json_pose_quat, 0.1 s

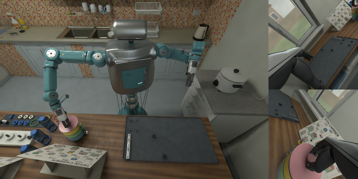R 315 -547 187, 1 -1 -100, 96 28 1, 29, tips 15 24 124, 21 68 125, 4 68 125. L 319 340 401, 0 0 -100, -88 48 0, 96, tips 15 12 123, 21 -106 124, 4 -106 125. Base. Camera 834 -185 991, -65 17 -74, 26 97 0
{"right": {"position": [0.315, -0.547, 0.187], "rotation": [0.007, 0.601, 0.799, -0.001], "gripper": 0.029, "thumb": [0.015, 0.024, 0.124], "index": [0.021, 0.068, 0.125], "middle": [0.004, 0.068, 0.125]}, "left": {"position": [0.319, 0.340, 0.401], "rotation": [0.000, 0.511, -0.860, -0.001], "gripper": 0.096, "thumb": [0.015, 0.012, 0.123], "index": [0.021, -0.106, 0.124], "middle": [0.004, -0.106, 0.125]}, "base": [0.000, 0.000, 0.000]}

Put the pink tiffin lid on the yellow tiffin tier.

{"right": {"position": [0.315, -0.547, 0.186], "thumb": [0.015, 0.023, 0.124], "index": [0.021, 0.069, 0.125], "middle": [0.004, 0.069, 0.125]}}
